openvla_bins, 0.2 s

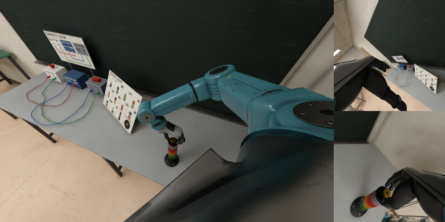R 31 138 650, 0 66 75, 98 16 -14, 32, tips 15 23 124, 24 70 125, 6 70 125. L -149 -267 33, -12 52 85, 60 72 -35, 96, tips 15 12 123, 21 -106 124, 4 -106 125. Base. Camera 827, 0 -66 -75

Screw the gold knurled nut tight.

128 127 128 128 128 127 84 128 128 128 128 128 128 128 128 128 128 128 128 128 128 128 255 128 128 128 128 128 128 128 128 128 128 128 128
